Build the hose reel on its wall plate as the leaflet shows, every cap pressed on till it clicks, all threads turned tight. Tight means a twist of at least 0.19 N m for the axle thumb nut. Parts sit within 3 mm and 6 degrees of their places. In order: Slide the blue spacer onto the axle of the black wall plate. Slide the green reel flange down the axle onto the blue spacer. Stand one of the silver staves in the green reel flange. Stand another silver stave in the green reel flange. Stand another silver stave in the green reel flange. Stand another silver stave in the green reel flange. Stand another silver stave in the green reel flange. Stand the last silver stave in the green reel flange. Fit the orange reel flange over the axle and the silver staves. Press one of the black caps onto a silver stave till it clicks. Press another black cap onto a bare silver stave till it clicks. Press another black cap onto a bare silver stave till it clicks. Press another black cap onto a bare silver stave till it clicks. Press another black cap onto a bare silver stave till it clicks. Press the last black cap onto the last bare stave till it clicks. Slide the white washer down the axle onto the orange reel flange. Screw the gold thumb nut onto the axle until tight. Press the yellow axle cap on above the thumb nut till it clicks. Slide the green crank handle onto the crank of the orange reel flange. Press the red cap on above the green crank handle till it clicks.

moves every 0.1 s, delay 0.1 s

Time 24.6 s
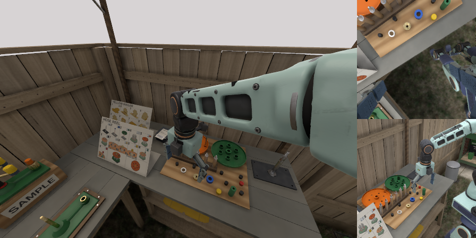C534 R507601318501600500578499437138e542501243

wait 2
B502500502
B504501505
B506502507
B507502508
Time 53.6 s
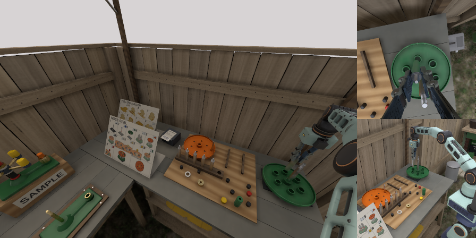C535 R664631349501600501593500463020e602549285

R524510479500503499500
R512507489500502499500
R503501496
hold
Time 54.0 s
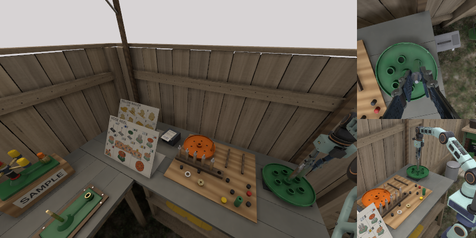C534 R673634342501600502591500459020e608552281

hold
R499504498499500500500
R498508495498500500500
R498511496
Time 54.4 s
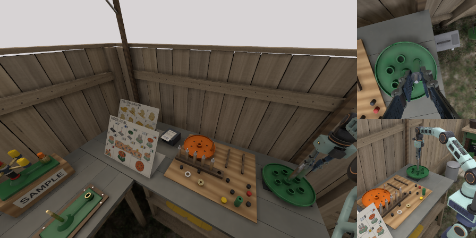C534 R672635341501600501591499459020e608551281

R499513499
R500515500
R500515500
R500508500
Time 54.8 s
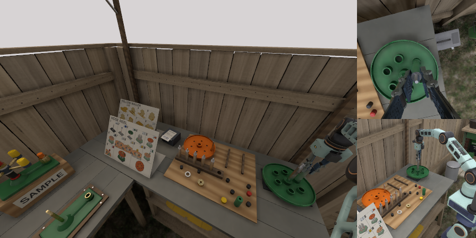C534 R672641340501600500591499459020e608552281

hold
hold
R500500500500500500516
R500500500
hold
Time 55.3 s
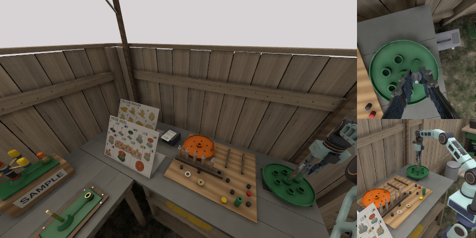C534 R672642340501600500591499459021e608553281

hold
hold
hold
hold
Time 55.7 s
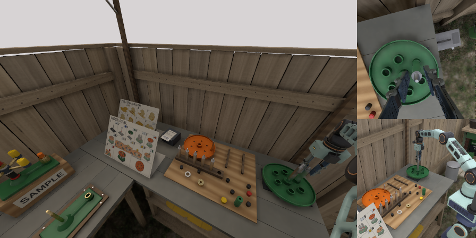C534 R672642340501600500591499459037e608553281

hold
hold
R500486500
R499470500
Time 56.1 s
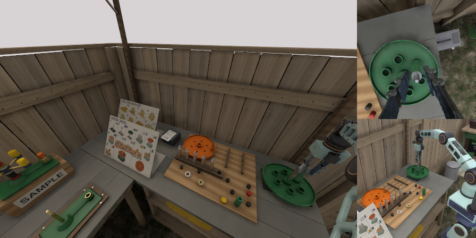C534 R672642340501600500591499459036e608553281

R499457500500499500500
R497453500500498500500
R494449503500497500500
R488448505500496500500
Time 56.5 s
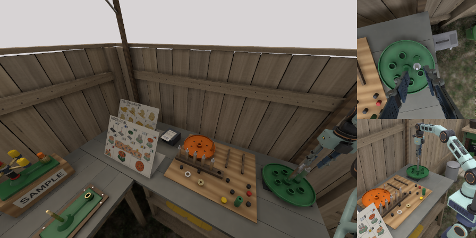C534 R671623340502600500592499461036e606548280

R479453510500495500500
R469462515499495501500
R459481520499496501500
R453500523500496500500
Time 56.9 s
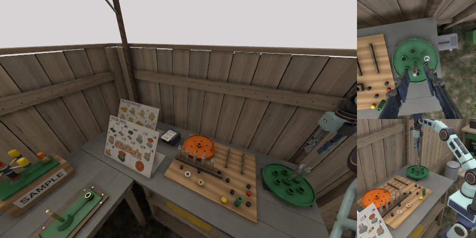C534 R661604346501600500594499467036e601543281

R450509521500496500500
R450513517500496500500
R449515514500496501500
R447515511500495501500
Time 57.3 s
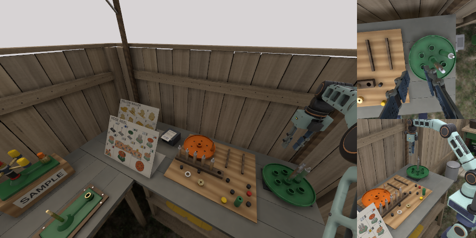C534 R639609354502600500596498473036e590532282

R446514509500495501500
R446515507500496500500
R446515505500496500500
R446514503500496501500
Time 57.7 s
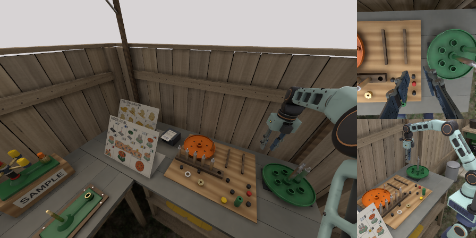C534 R616615358502600500598498479036e579525280

R447514502500496501500
R447515502500496501500
R446515502500496501500
R447514502500496501500
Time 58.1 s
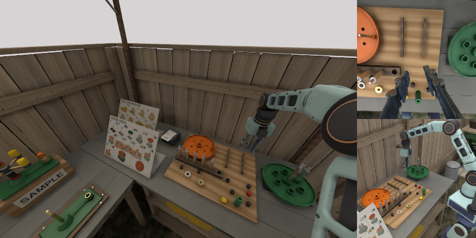C534 R593621358501600500599499485036e570520279

R447515502500495501500
R446516502500495500500
R447516502499496500500
R449517501500496501500
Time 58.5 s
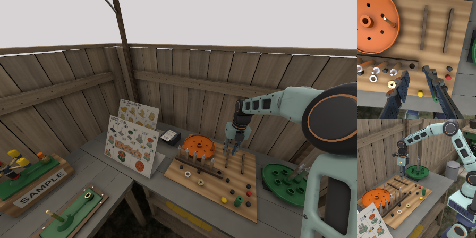C534 R570628359501600500600499492036e562518280

R458518501500496501500
R470515501
R485509501
hold
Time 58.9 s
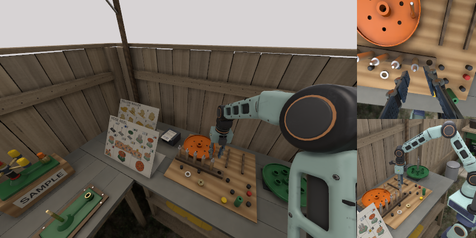C534 R554635360501600500600499496036e556520283

R501500500
R500500500500499500500
hold
hold
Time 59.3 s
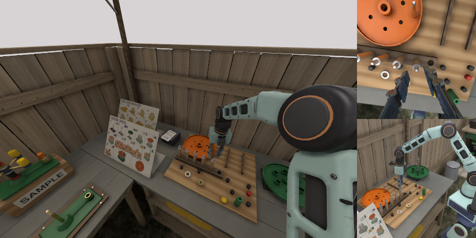C534 R553635360501600500600499497036e556520283

R501504500
R501509501
R501517501
R500524500
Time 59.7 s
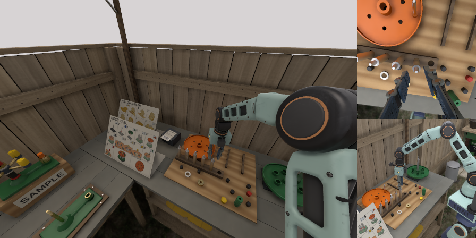C534 R553638360501600500600499497037e556521284

R500528500
R500526500
R500515500
R500505500
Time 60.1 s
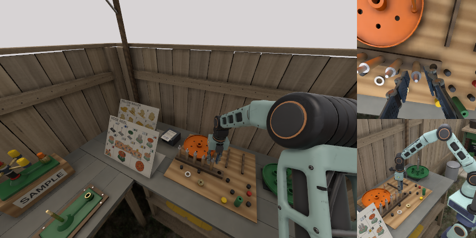C535 R554649360501600500600499497036e556525289

R500500500
R500500500500500500464
hold
hold
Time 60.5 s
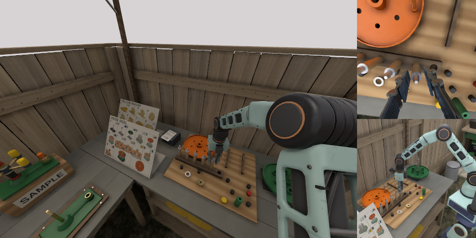C534 R554649360501600500600499497030e556525289

hold
hold
hold
hold
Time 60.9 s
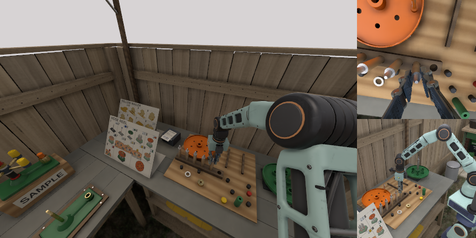C534 R554649360501600500600499497020e556525289

hold
R500488500
R500475500
R502464499500501501500
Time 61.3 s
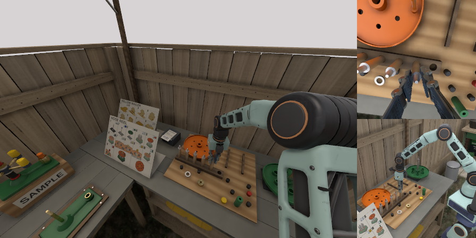C535 R554646360501600500600499497020e556524288

R506460497500503501500
R516459492500504500500
R527460487500504500500
R539470482499504500500
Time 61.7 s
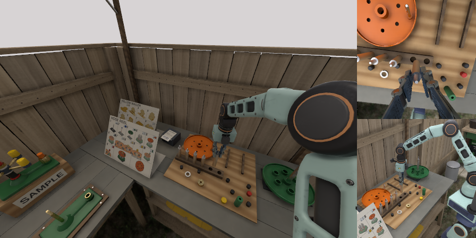C534 R558629358500600501600500493020e557518280

R546482479499505500500
R549494477500505500500
R550500477500505499500
R550504477499504499500
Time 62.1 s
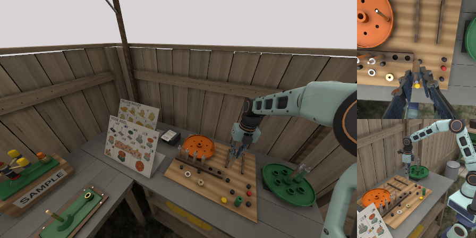C534 R578622348500600501599500486020e562513271

R550507478499504499500
R550508477500505500500
R549508477500505500500
R549508478500505499500
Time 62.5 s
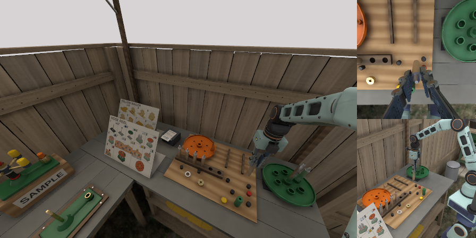C534 R600625339500600500598500479020e568512267

R550508478500505499500
R551507478500504499500
R551507480500504499500
R552506483500505499500
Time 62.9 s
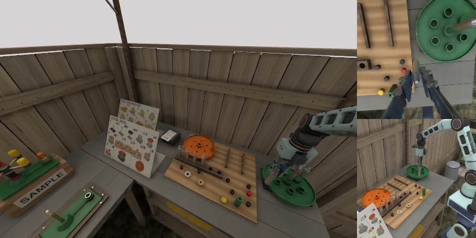C534 R621628329500600500596500473020e576514266

R553506485500505499500
R554505489500505500500
R554504494500505500500
R553503503500504499500
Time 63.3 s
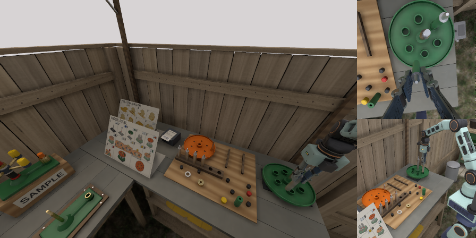C534 R644631323500600500594500465020e587520267

R552503509500504499500
R542506511501504499500
R530510509501503499500
R515507505
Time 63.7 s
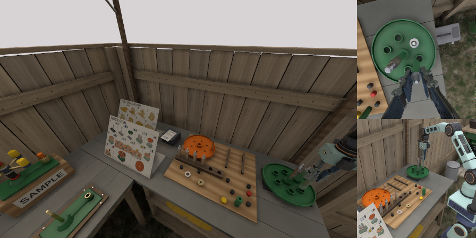C534 R664633327500600500592500460020e599533272

hold
R500499500
hold
hold
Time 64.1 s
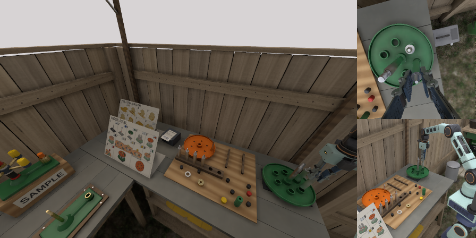C534 R667634328501600500591499460020e602536273

R498502498
R497506496499500499500
R498510497
R499513499
R500514500
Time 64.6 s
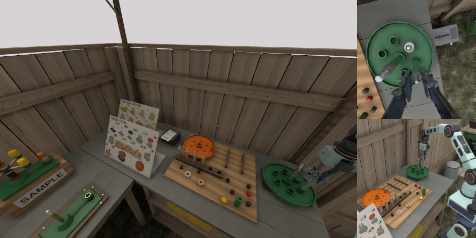C534 R666637326502600499591498460020e601536274

R500514500
R500509500
hold
hold
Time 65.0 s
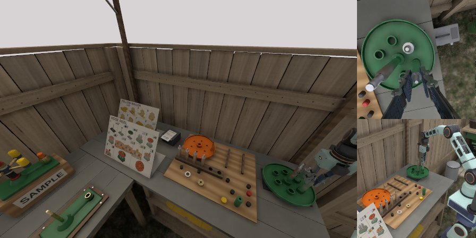C534 R666642326501600499591498460020e602537274

hold
hold
R500500500500501500516
hold
hold
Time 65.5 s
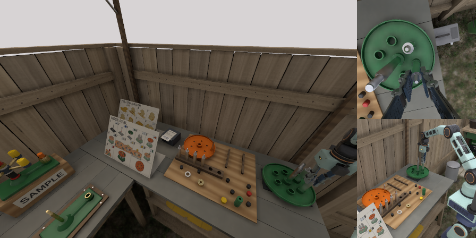C534 R666642326501600499591498459022e602537274

hold
hold
hold
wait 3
R500486500
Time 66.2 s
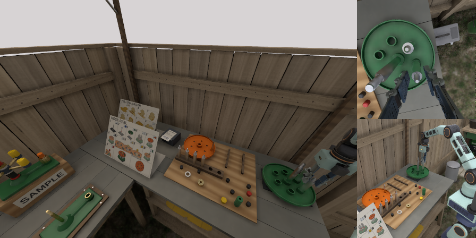C534 R666642326501600499591498459036e602537274

R499471500500499500500
R497459500
R492457500500498500500
R478460501500496501500
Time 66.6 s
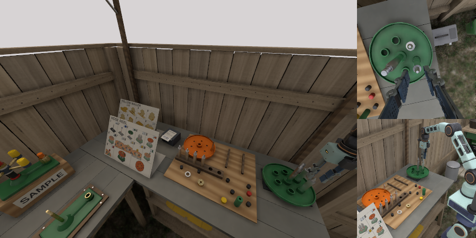C534 R665629326502600500592498460036e600533273

R463469501500496501500
R453482502500496500500
R449495502499496500500
R447504504499496501500
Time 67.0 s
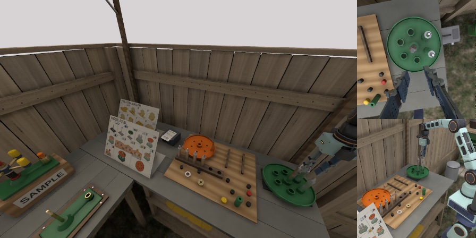C534 R649618327502600500594498466036e590522268

R446507507500496501500
R446507510500495501500
R447506512500495501500
R450507514500496501500
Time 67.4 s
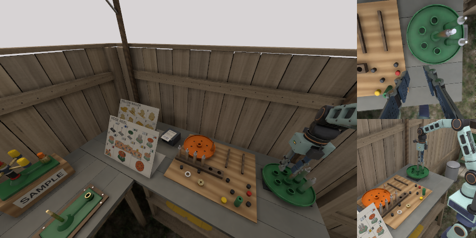C534 R626620330501600500596499472036e578515265

R450507516500496501500
R450507519500496501500
R450506520500496500500
R450507521500496500500
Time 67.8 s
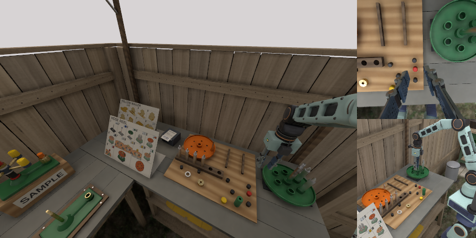C534 R604623338501600500598499478036e570512266

R452507522500496501500
R452507522499496501500
R452507522500495501500
R450507523500495501500
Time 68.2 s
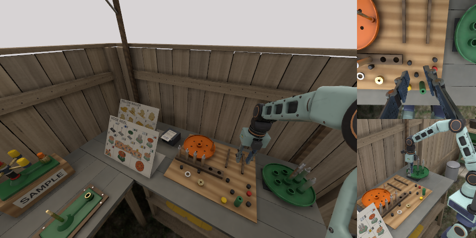C534 R583626347501600499599499484036e564513271

R451507522500496501500
R452507522501496500500
R452507522501496500500
R451508523500496501500
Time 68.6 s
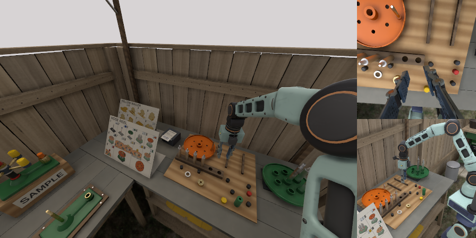C534 R562629357501600500600499491036e559516278

R453510522500496501500
R462512518501496500500
R473511512501497500500
R486507506
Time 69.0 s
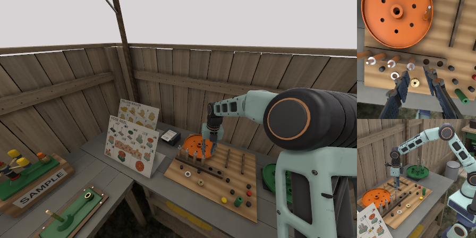C534 R543634365501600500600499497036e552522286

hold
hold
hold
R500504500
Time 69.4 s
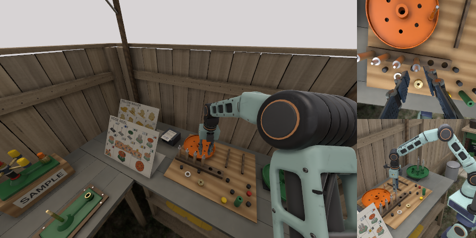C534 R541635366500600500600500497036e551523288

R500510500
R501518500
R501524501
R500527501
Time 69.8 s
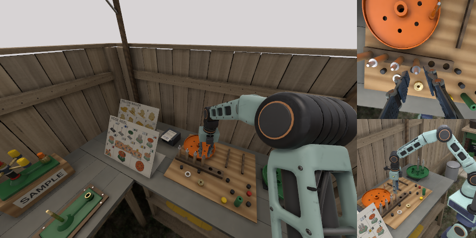C534 R541641366500600500600500497036e551525290

R500526500
R500515500
R500505500
hold
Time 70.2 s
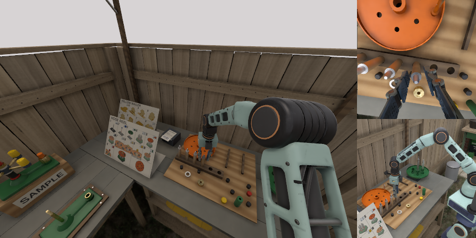C534 R541649366500600500600500497036e551529293

R500500499500500500464
hold
hold
hold
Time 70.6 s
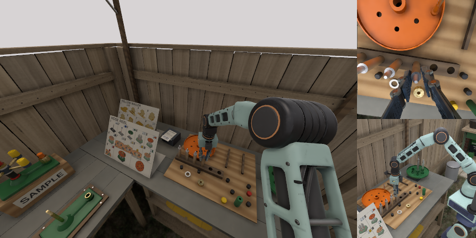C534 R541649366500600500600500497021e551529294

hold
hold
hold
hold
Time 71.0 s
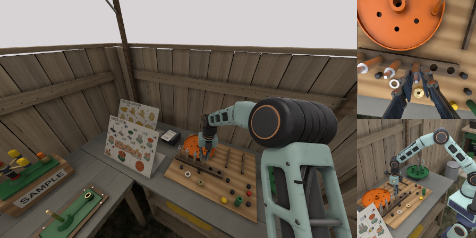C534 R541649366500600500600500497020e551529293

R500488500
R501475500
R503465500500501500500
R507461499500503500500
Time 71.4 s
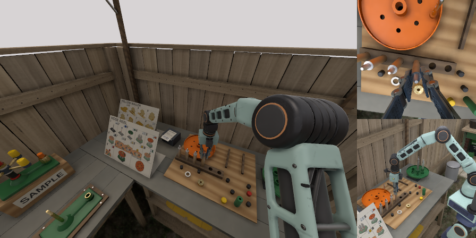C534 R542642366500600500600500497020e551527291

R520461497500504500500
R534465496500504501500
R546477495499505501500
R552490495499505500500
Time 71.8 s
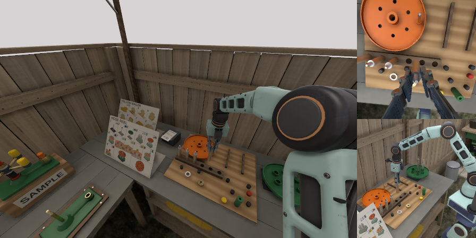C534 R552626365500600501600501491020e554520284

R554498495500504499500
R555500494500504499500
R555502494500505500500
R555503495500505500500
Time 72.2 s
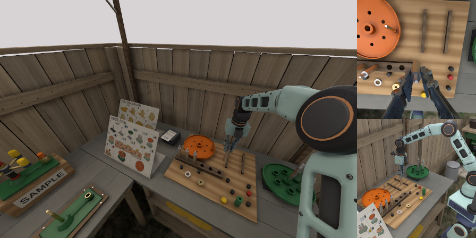C534 R576625362500600500599500484020e562520282

R555503495500505499500
R554503494501505499500
R554504494501505499500
R556503495501504500500
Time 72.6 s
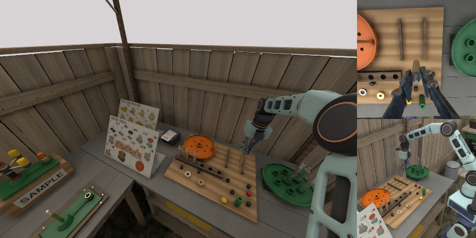C534 R599627360500600501597500477020e571523282

R554504495500504500500
R555504494500505499500
R554504494500505499500
R555504494500505499500
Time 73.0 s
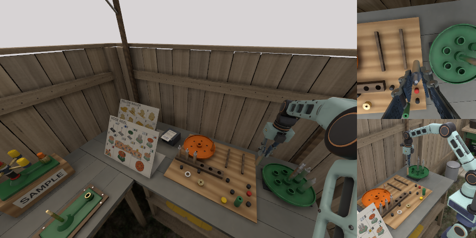C534 R623629358500600501595500470020e582529283

R555505494501505500500
R555505495501504500500
R555505494501504499500
R553507495500505499500
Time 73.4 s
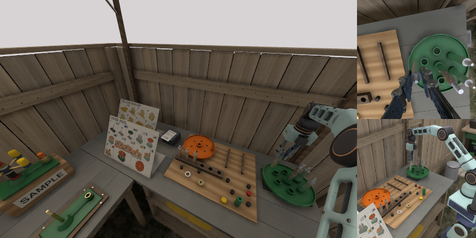C534 R647631355499600501593501464020e593539285

R543509496500504499500
R532510497500503499500
R517506498
hold
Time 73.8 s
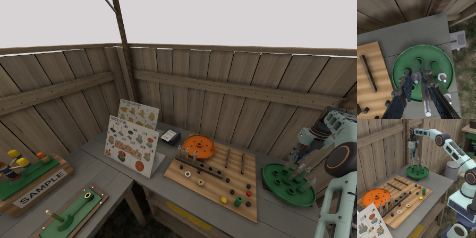C534 R663635353500600501591500459020e603555287

hold
hold
R499502499
R498505497499500500500
